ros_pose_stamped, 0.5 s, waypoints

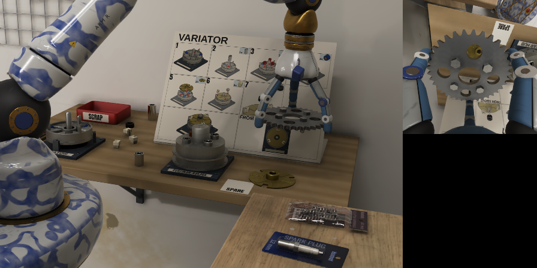R 531 -287 139, -1 0 -100, 7 100 0, 141, tips 0 -80 146, 68 38 147, -68 38 147. Base. Camera -496 -750 473, 79 53 -32, 57 -82 3
pose: {position: {x: 0.5312, y: -0.2871, z: 0.1392}, orientation: {x: -0.033, y: -0.999, z: -0.001, w: 0.006}}
gripper: {position: 0.1413}
thumb: {thumb_x: 0.0000, thumb_y: -0.0805, thumb_z: 0.1462}
index: {index_x: 0.0680, index_y: 0.0381, index_z: 0.1469}
middle: {middle_x: -0.0675, middle_y: 0.0381, middle_z: 0.1470}
base: {forward: 0.0000, left: 0.0000, turn_left: 0.000}

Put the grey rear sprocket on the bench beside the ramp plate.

pose: {position: {x: 0.5452, y: -0.3505, z: 0.0687}, orientation: {x: -0.034, y: -0.999, z: 0.002, w: 0.003}}
gripper: {position: 0.1264}
thumb: {thumb_x: 0.0000, thumb_y: -0.0443, thumb_z: 0.1506}
index: {index_x: 0.0142, index_y: 0.0084, index_z: 0.1462}
middle: {middle_x: -0.0162, middle_y: 0.0077, middle_z: 0.1470}
base: {forward: 0.0010, left: -0.0003, turn_left: 0.000}
